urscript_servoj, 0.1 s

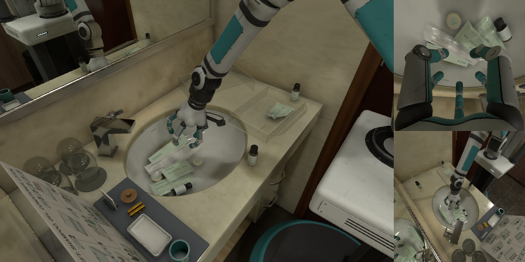R joints -9 38 111 29 16 -80, 618 120 805, 28 18 -94, 43 86 29, 75, tips 0 -46 147, 44 -14 147, 27 37 146, -27 37 147, -43 -14 147. Torso joints 643. Base. Camera 149 565 1416, 50 -54 -68, -76 -65 -4
servoj([-0.1511, 0.6555, 1.9295, 0.5125, 0.2822, -1.4042])
rq_move(133)
set_thumb([0.000, -0.046, 0.147])
set_index([0.044, -0.014, 0.147])
set_middle([0.027, 0.037, 0.146])
set_ring([-0.027, 0.037, 0.147])
set_little([-0.043, -0.014, 0.147])
set_torso([0.643])
set_base([0.000, 0.000, 0.0000])

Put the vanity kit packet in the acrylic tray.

servoj([-0.1506, 0.7218, 1.8534, 0.4600, 0.3868, -1.6782])
set_base([0.000, 0.000, 0.0001])
